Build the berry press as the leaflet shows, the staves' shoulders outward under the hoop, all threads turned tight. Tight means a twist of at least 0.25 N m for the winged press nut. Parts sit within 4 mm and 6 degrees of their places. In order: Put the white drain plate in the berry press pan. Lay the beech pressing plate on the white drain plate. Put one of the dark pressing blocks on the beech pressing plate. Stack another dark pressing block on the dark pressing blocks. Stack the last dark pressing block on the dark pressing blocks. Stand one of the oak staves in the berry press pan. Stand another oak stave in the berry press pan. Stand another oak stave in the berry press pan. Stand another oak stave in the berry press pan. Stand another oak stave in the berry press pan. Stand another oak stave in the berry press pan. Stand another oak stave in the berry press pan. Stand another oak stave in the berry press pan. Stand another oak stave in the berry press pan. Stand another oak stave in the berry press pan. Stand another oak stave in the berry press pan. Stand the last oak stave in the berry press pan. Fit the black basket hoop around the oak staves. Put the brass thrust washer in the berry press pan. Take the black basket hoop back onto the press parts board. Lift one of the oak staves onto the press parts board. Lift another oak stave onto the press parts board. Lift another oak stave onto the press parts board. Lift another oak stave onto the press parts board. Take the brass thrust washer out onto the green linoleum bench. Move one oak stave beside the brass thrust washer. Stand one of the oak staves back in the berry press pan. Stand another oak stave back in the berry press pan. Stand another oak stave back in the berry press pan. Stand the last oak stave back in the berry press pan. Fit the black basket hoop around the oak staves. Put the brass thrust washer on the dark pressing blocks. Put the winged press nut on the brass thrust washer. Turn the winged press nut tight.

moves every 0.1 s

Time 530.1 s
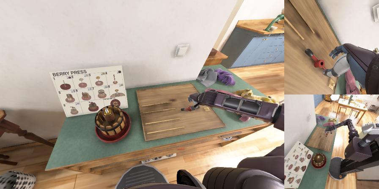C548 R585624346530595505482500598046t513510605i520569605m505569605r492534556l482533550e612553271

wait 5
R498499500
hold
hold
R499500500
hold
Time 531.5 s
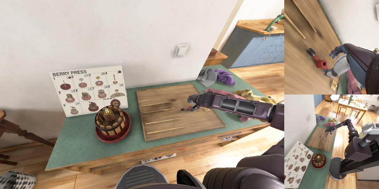C548 R585629347530595505482500598046t513510605i520569605m505569605r492534556l482533550e611554273

R500524499
R499518499
R500510499
R499504499
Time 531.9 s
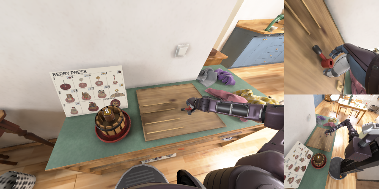C548 R585635346531595506482500598046t513510605i520569605m505569605r492534556l482533550e610555276

hold
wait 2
Rt500505500i500495500m500495500
hold
Rt500505500i500495500
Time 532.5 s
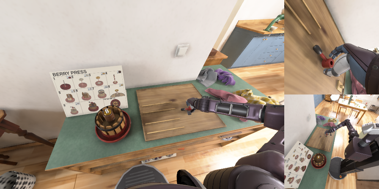C548 R585635346531595506482500598039t513513605i520565605m505565605r492534556l482533550e610555276

Rt500504500i500495500m500496500
Rt500504500i500495500m500496500
Rt500504500i500495500m500496500
Rt500505500i500495500m500496500
